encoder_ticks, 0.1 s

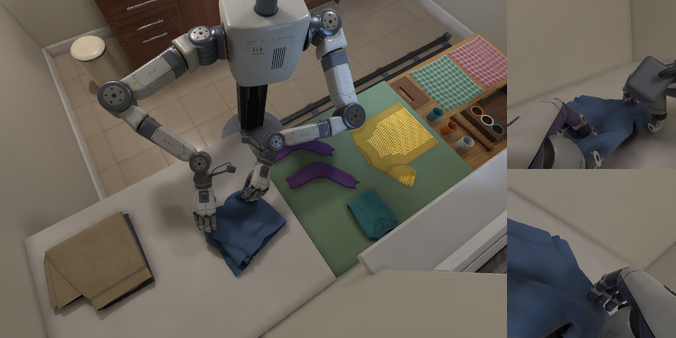R joints 87 64 -109 111 17 -51 90, 617 -318 28, 36 -4 -93, 93 -12 36, 59, tips 15 10 124, 21 84 126, 4 84 125, -13 84 122, -27 86 110. L joints 62 11 -84 98 7 -56 99, 553 -186 51, 23 -58 -79, -93 12 -36, 3, tips 16 -42 123, 20 -60 126, 3 -59 125, -13 -55 122, -28 -54 109. Torso joints 597. Base. Camera 796 -230 914, -36 11 -93, 22 97 3
3038,2778,809,3307,2236,1468,3077,59,15,10,124,21,84,126,4,84,125,-13,84,122,-27,86,110,2759,2169,1096,3165,2126,1414,3180,3,16,-42,123,20,-60,126,3,-59,125,-13,-55,122,-28,-54,109,597,0,0,2048

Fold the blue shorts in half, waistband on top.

3036,2778,808,3305,2233,1471,3079,59,15,13,124,21,83,126,4,83,125,-13,79,122,-27,81,110,2759,2169,1096,3165,2126,1415,3180,0,19,-67,111,20,-40,118,4,-52,122,-12,-53,121,-28,-54,109,597,0,0,2048
